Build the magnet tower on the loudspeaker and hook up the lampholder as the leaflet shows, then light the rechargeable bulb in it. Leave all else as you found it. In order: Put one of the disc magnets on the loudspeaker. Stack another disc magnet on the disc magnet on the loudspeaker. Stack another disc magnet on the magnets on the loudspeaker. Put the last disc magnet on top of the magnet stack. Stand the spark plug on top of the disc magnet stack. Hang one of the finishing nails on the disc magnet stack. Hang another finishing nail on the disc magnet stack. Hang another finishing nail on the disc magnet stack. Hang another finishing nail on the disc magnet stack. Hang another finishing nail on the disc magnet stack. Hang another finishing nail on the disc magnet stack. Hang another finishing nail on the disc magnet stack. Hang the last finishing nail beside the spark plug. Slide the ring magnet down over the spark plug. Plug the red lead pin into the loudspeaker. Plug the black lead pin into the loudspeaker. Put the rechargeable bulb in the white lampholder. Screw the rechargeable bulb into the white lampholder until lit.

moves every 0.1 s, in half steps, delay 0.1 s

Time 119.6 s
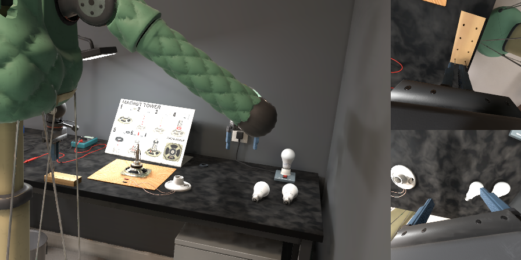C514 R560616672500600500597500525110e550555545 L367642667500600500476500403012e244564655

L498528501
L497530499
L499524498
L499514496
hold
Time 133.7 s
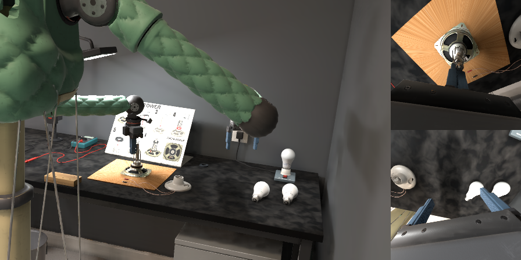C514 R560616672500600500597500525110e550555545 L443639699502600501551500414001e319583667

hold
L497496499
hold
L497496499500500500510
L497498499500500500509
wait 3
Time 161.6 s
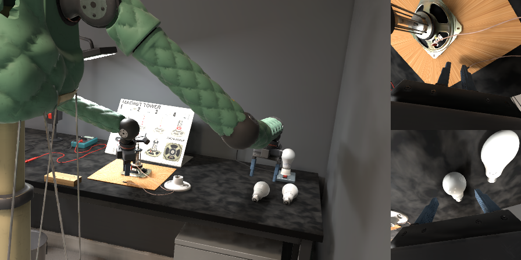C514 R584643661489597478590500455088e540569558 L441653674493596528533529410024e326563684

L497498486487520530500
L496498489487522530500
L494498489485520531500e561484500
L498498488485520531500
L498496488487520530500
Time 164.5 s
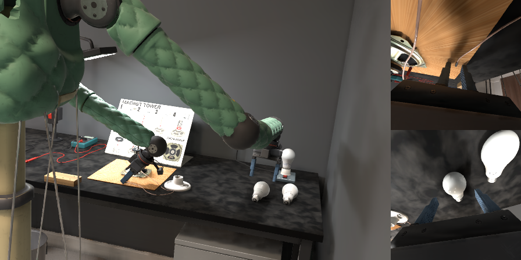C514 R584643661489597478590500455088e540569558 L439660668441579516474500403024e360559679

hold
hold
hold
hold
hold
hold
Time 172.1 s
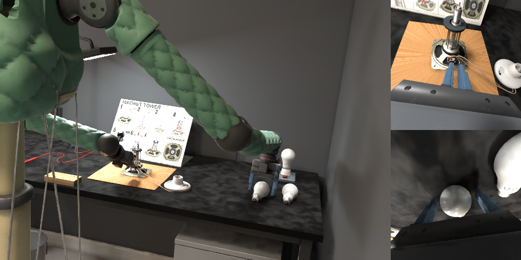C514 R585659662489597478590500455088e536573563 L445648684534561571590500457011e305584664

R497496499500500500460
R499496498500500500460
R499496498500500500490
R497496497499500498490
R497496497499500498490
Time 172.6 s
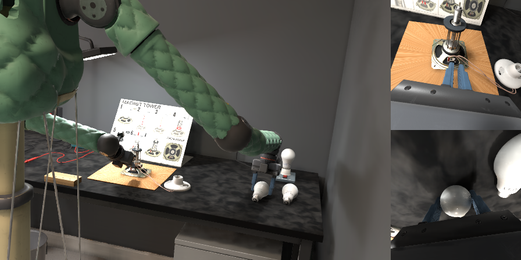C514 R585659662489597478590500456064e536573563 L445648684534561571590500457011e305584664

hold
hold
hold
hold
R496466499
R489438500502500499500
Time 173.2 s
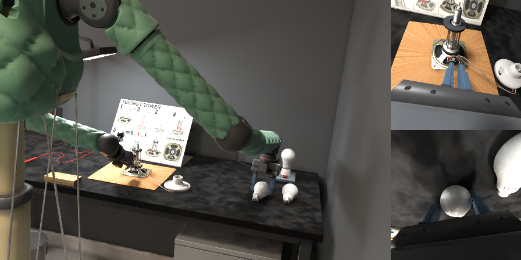C514 R585658662489597478590500456064e536573563 L445648684534561571590500457011e305584664

R475426502512496498500
R460434506523492498500
R448442508530488496500
R439448508534488494500
R434452510537486496500
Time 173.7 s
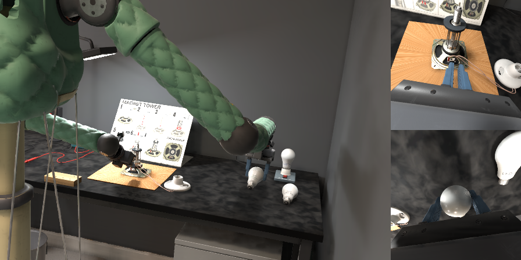C514 R576642663493600494592504462064e539571549 L445648684534561571590500457011e305584664

R432456511535486496500
R428460512535486496500
R424466514535486496500
R426470513534486494500
R426474511536486494500
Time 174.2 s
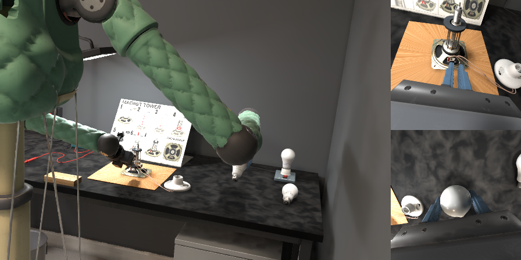C514 R557632667496597525597510476064e536573530 L445648684534561571590500457011e305584664

R427480511537488496500
R425484509535488496500
R421486511534486494500
R421488511534486494500
R419490511536486494500
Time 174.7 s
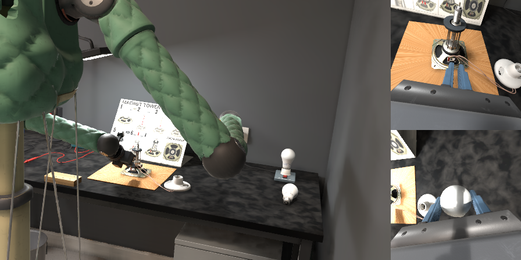C514 R538628670496585553599510491064e527579516 L445648684534561571590500457011e305584664

R421490511536486494500e444536467
R417490510536486494500e443534471
R416490508535486496500
R418490507535488496500
R419490509534488494500
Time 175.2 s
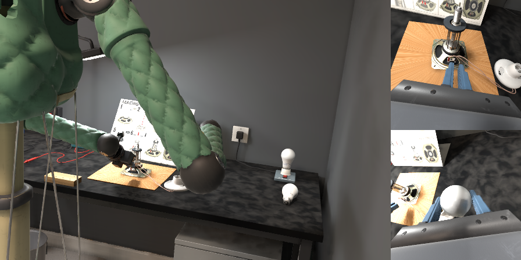C514 R517627673492565576600506506064e513586506 L445648684534561571590500457011e305584664

R418496507532488495500
R420500507528488496500
R431508503
R449512501506498498500
R468510500
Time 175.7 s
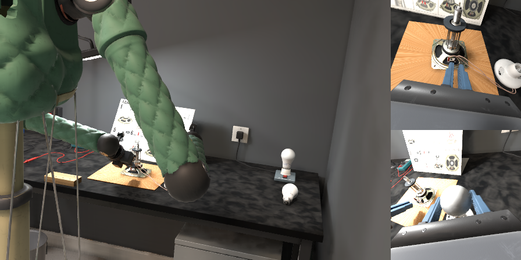C514 R498628675487547587599500515064e504591501 L445648684534561571590500457011e306584664

R480504498
R493498498e496506508
Re501504508
hold
hold
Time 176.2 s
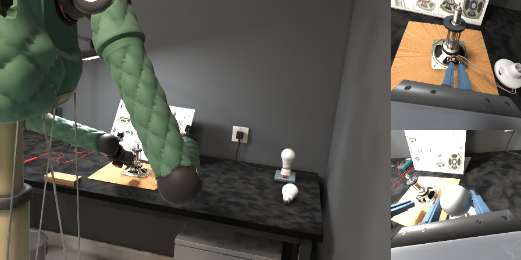C514 R495629675487547587599499515064e499593501 L445648684534561571590500457011e306584664

hold
hold
hold
R497498499
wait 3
R497500499
R497504499
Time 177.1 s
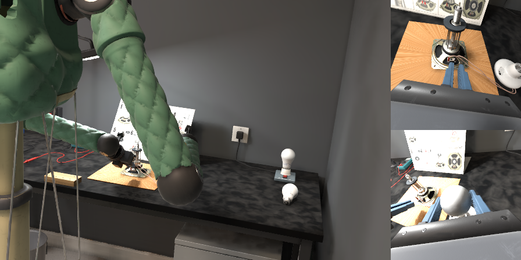C514 R495629675487547587599500515064e499593501 L445648684534561571590500457011e306584664

R499506498
R499506498
R497508497
R497508497
R499508498
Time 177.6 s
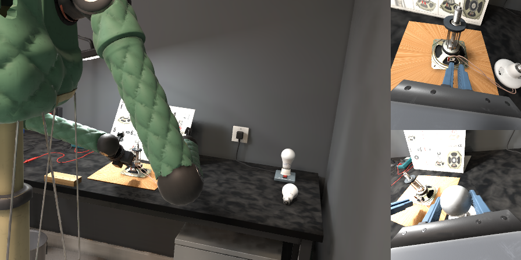C514 R495632675487547587599500515064e499593501 L445648684534561571590500457011e306584664

R499508498
R497510499
R496508499
R497504499
R497506497
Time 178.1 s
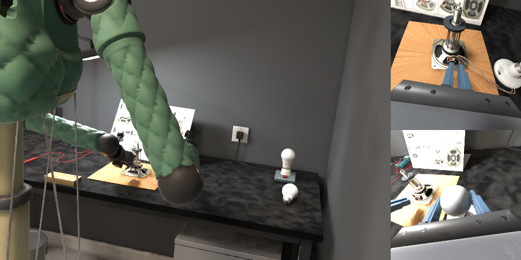C514 R496635675487547587599500515064e500593502 L445648684534561571590500457011e306584664

R497496499
hold
R497496499
hold
hold
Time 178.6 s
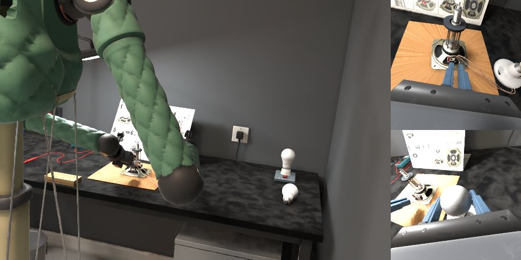C514 R496635675487547587599500515064e500593502 L445648684534561571590500457011e306584664

hold
R497496499500500500516
hold
hold
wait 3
R497498497495498498500 L519498483500506500529
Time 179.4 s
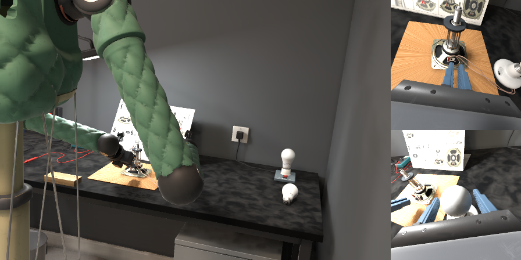C514 R496634675487547587599500515080e500593502 L445648684534561571590500457011e306584664

R497500497485494495500 L545498465502512499500e539506497
R497500499478492493500 L569500448502516499500e560508496
R497500499471490491500 L583502441501518497500e570508495
R497502497468488488500 L590502435501520497500e575508491
R497500497466488487500 L590500435503522497500e574506489
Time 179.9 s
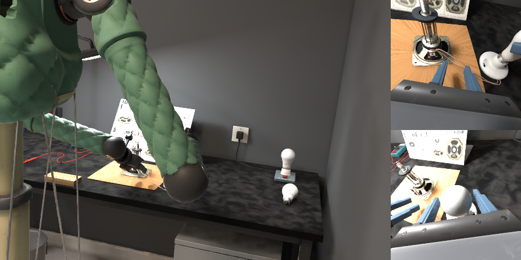C514 R495635675485560579598498520080e504592506 L458649674542560568585500447040e316586663

R497500497468488488500 L587502440504522499500e573504489
R496500495468488488500 L580506451502520499500e571500492
R496498495466488488500 L569506472501516497500e561498493
R498496494466488488500 L553510494499510498500e551496495
R498498494466488488500 L538512512500504500500e541496496
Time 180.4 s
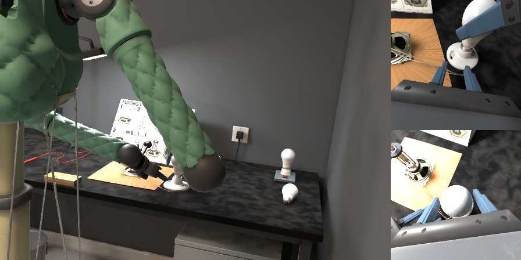C514 R495636674486581556595494532080e516588518 L481651661554558561574500433040e334587661

R498500494466488488500 L532512519e539496497
R498498494466488488500 L527514522e535496496
R498496494468490488500 L522510522e529494498
R500496494468490488500 L512504515
R500496494466488488500
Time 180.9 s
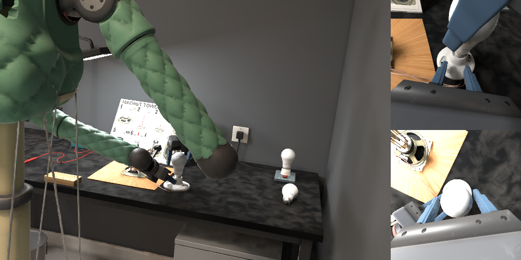C514 R495637673491595529590496543080e524585533 L490655666555558560573500432040e342586660

R500494494468488488500
R500494494471490489500
R498494494478492493500
R499496496486488496500
R499498496495454498500
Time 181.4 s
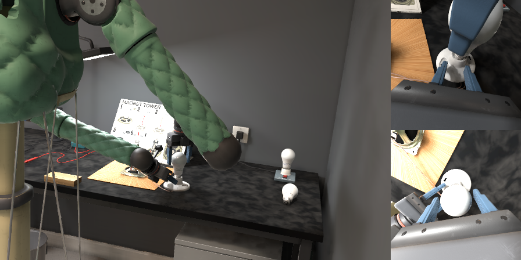C514 R496636672499600503586500552080e527583548 L490655667555558560573500432040e342586660

R497496499499414498500
R497496499499392498500e547450526
R498496501500388500500 L497498499
R497496499501388502500
R499494498500388500500
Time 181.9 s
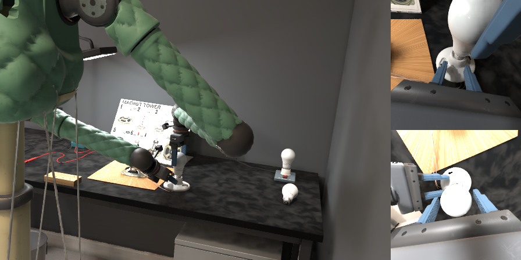C514 R496637672500600500530500596080e537572553 L491655667555558560573500432040e342586660

R497496499502388499500
R497496499501390502500e525464523
R499496498500390500500
R497496499500388500500
R497496499500388500500
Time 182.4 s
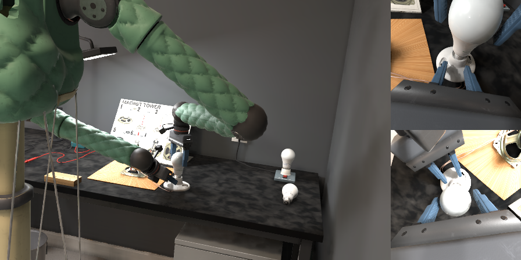C514 R496636672500600500434500575080e546560558 L490656667555558560573500432040e342586660

R497496499501394502500
R499496498501434502500
R497496499
R497496497500496500500
hold
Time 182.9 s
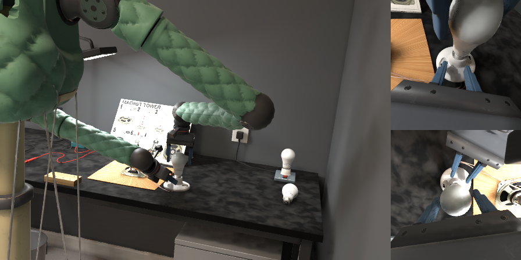C514 R496637672499600500401500515080e551553561 L490656667555558560573500432040e342586660

hold
hold
L497500499
L497506499
L497508499
L499508498
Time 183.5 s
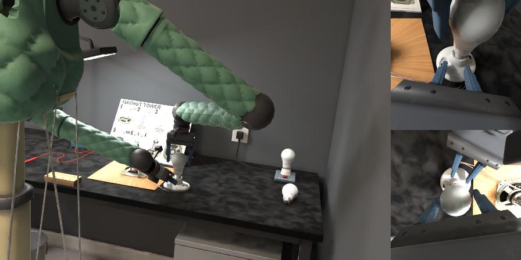C514 R496636672499600500401500514080e551553561 L490656667555558560573500432040e342586659

L499506498
L497506499
L497506499
hold
hold
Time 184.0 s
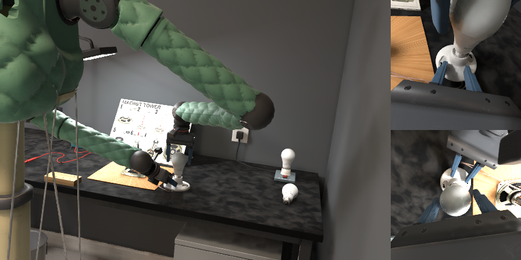C514 R496636672500600500401500514080e551553561 L491658667556557560573500432040e342587658

R498498501500500500480 L497506499
L497508499
R497496499
L497510499
hold
L497508499
hold
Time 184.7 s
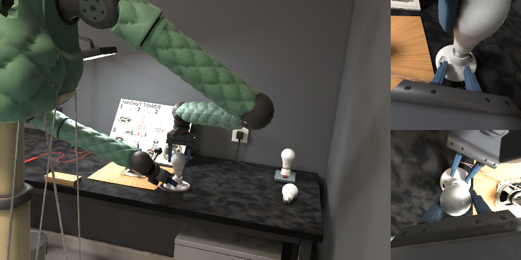C514 R496636672500600500401500514066e550553562 L491658667556557560573499432039e342587658

hold
R497496497500526500500
R497496497500570500500e482530491
R497496497500602500500
R496496499500614500500
R496498499500616500500
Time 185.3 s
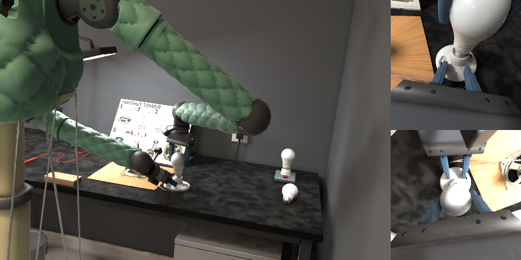C514 R496637672500600500422500563066e548558559 L491658667556557560573499432039e342588658

R496498499500612500500
R496498499500616500500
R497498499500618500500e459556485
R496498499498616501500
R496498499499614503500
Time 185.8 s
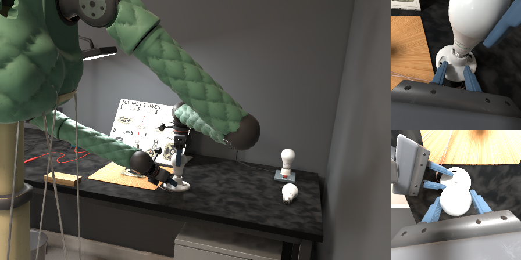C514 R496637672500600501514499599066e541568554 L491658667556557560573499432039e342588658

R496498499498614501500
R496498499498616501500e437564488
R496498499498614501500
R496498499499614503500
R496498499499616503500
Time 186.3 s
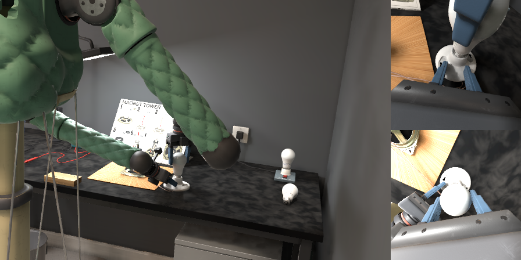C514 R496637672501600500592499539066e527583549 L491658667556557560573499432039e342588658

R496498499501616502500e409568496
R496498499501616502500
R496498499501616504500
R496498499501614502500
R496498499501616502500
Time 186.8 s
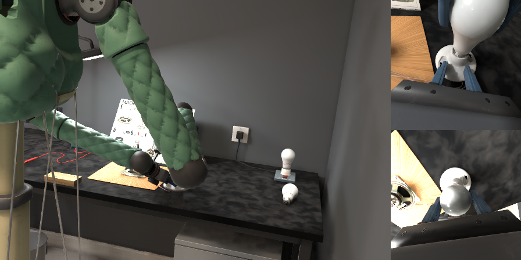C514 R496637672501600500580499440066e504600547 L491658667556557560573499432040e342587658

R496498501503614501500
R498498501503616501500
R497498499503614501500
R497498499504614501500
R496498499504618499500
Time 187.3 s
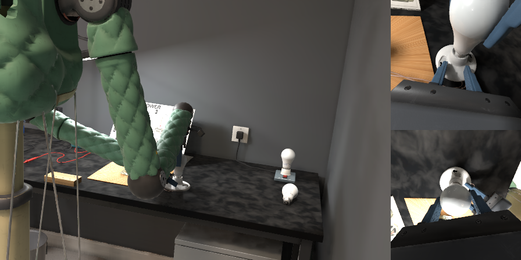C514 R496637672499600499490499401066e473613552 L491658667556557560573499432040e343587658

R498498501501616497500e370518554
R497498499499590498500
R497498499499548498500
L497510499
hold
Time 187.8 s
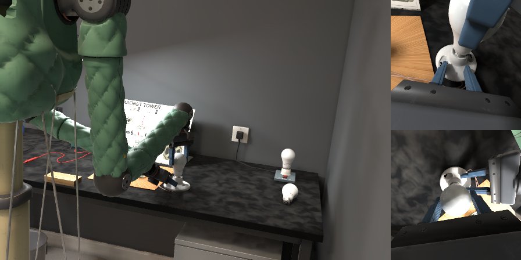C514 R496637672500600500426500433066e446617561 L491658667556557560573499432040e343587658

hold
R497498499500500500510 L496508499
hold
hold
hold
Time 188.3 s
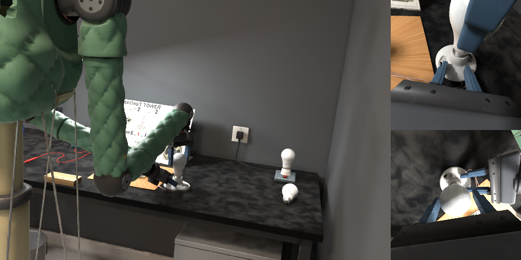C514 R496637672499600500426499433076e446617562 L491658667556557560573499432040e343588658

R499496498502474499500
R499496498502430499500e584494473
R499496498500398500500
R501498497500388500500
R499498498500388500500e631468469
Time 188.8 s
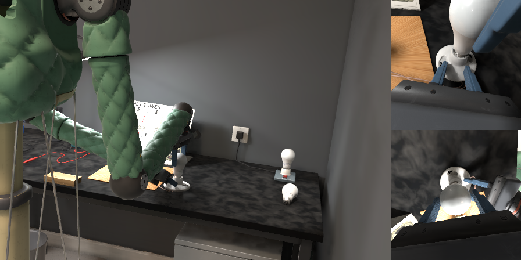C514 R496637672500600500469500405076e460616556 L491658667556557560573499432040e343588658

R497498499500384500500
R497496499501384502500
R497496499501384502500
R499496498501384502500
R499498498501384502500
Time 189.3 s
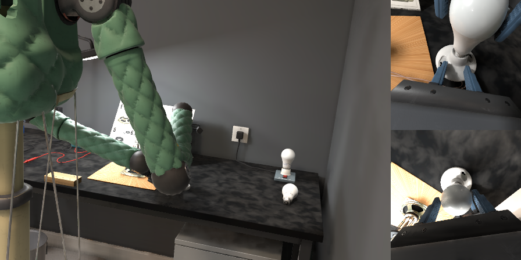C514 R496637672500600500567500426076e492606548 L491658667556557560573499432040e342587658

R497496499501386502500
R497496499500386500500
R497496499500386500500
R500496500501386502500
R499496498501386502500
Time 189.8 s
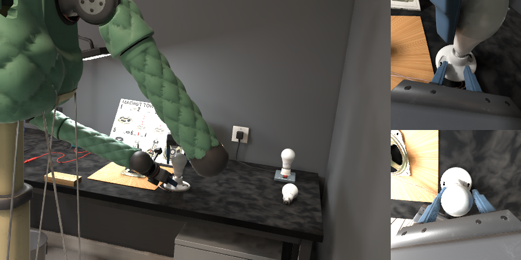C514 R496637672501600500598499519076e519590548 L491658667556557560573499432040e342587658

R497496499501386502500
R497496499500386500500
R499496498500384500500e549448525
R499496498501388502500
R497496499501386502500
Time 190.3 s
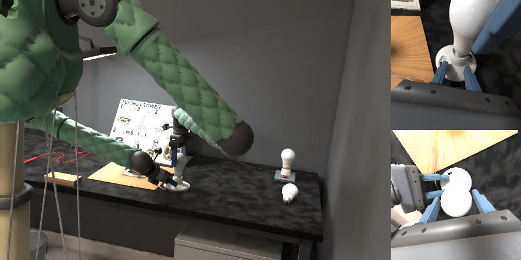C514 R496638672500600500532500595076e536573553 L491658667556557560573499432040e342588658

R498494501500386500500
R498496501500384500500
R497496499500386500500
R497496499501384502500e522466520
R499496498501384502500
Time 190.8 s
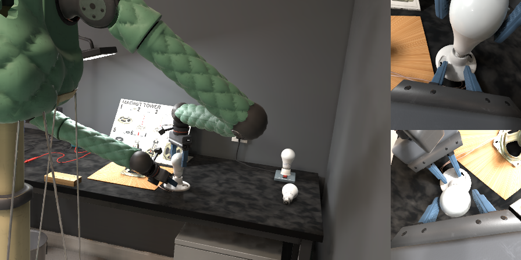C514 R496637672500600500435500576076e546561558 L491658667556557560573499432040e342588658

R497498499500386500500
R497496499502410499500
R497496499500456500500
R499496498500488500500
hold
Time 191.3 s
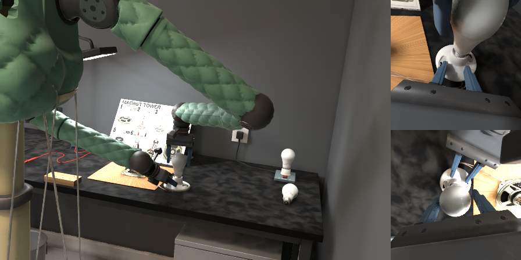C514 R496637672500600500401500515076e550553562 L491658667556557560573499432040e342588658

hold
R497498499500500500484
hold
hold
hold
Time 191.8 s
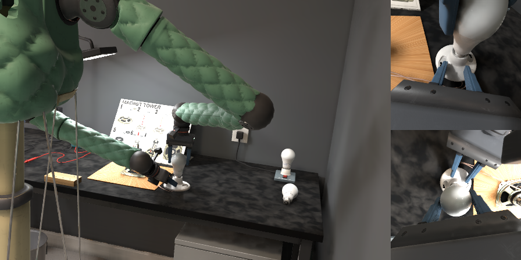C514 R496637672500600500401500514065e550553562 L491658667556557560573499432040e342587658

R497498499500526500500
R496498499500570500500
R496498499500602500500
R497498499500612500500
R497498499500612500500e471546485
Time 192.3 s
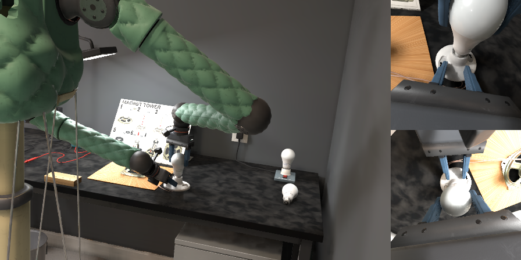C514 R496637672500600500422500563065e548557560 L491658667556557560573499432040e342588658

R497498499500614500500
R496498499500616500500
R497498499500614500500
R496498499500614500500e456554484
R497498499500616500500
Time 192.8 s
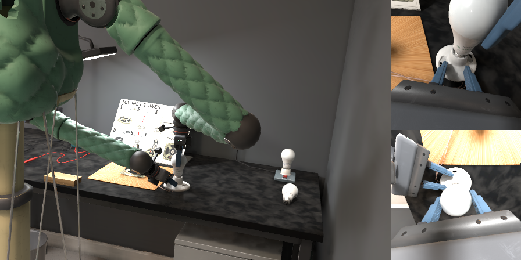C514 R496638672500600500514500599065e541568555 L491658667556557560573499432040e342588658

R497498499500614500500
R497498499498614501500
R496498499498616501500e433566490 L496510499
R495496498499614503500
R495496498501612502500
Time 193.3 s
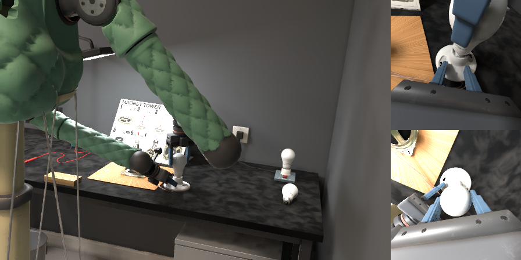C514 R496638672501600500593499538065e528582550 L491658667556557560573499432040e342588658

R496496499501614502500
R496498499499616503500e403570500
R496496499501616502500
R496496499501616502500
R496496499501616502500 L497508499
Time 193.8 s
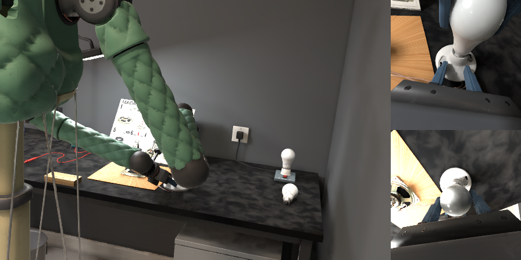C514 R496638672501600500579499439065e506599547 L491658667556557560573499432040e342588658

R496496499503612501500
R496496499502614499500
R496496499502614499500
R496496501502616499500
R498496501502616499500
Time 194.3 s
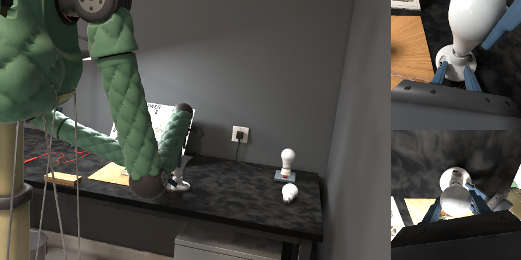C514 R496638672500600500489500401065e475613551 L491658667556557560573499432040e342588658

R498496501500614500500e376518552
R496496499499588498500
R496496499499544498500
hold
hold
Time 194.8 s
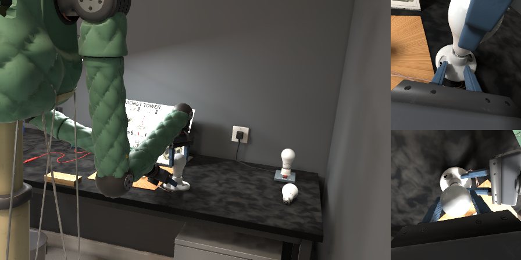C514 R496638672500600500425500433065e448617560 L491658667556557560573499432040e343588658

R497496499500498500511
hold
hold
hold
R500498500500492500500
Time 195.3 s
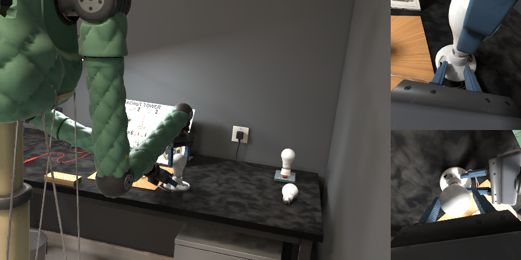C514 R496638672500600500426500433076e447617560 L491658667556557560573499432040e343588658

R500498500500454500500
R500496500500412500500e604488470
R499496498500390500500
R499498496500384500500
R497498497501384502500e632464473
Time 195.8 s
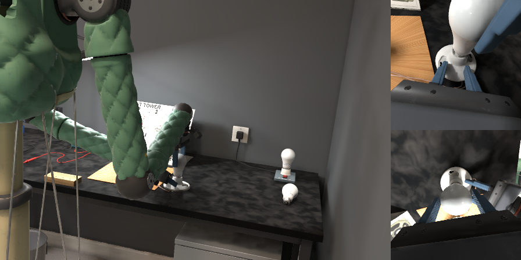C514 R496638672500600500479500402076e464615554 L491658667556557560573499432039e343588658

R497496499501384502500
R497496499501386502500
R497496499501384502500
R499496498501386502500
R499496498501384502500
